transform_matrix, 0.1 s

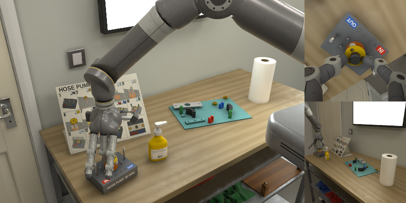R 467 508 937, 0 0 -100, -83 55 0, 29, tips 0 -27 176, 30 122 159, 0 25 178, -30 124 158. Base. Camera -308 716 1535, 80 -38 -46, -44 -90 -1
matrix: -0.553 -0.833 0.000 0.467 -0.833 0.553 0.000 0.508 0.000 0.000 -1.000 0.937; gripper: 0.029; thumb: 0.000 -0.027 0.176; index: 0.030 0.122 0.159; middle: 0.000 0.025 0.178; ring: -0.030 0.124 0.158
base: 0.000 0.000 0.000

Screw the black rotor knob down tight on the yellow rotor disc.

matrix: -0.567 -0.823 0.000 0.467 -0.823 0.567 -0.001 0.509 0.000 -0.001 -1.000 0.935; gripper: 0.021; thumb: 0.000 -0.022 0.176; index: 0.030 0.125 0.157; middle: 0.000 0.021 0.178; ring: -0.030 0.125 0.157
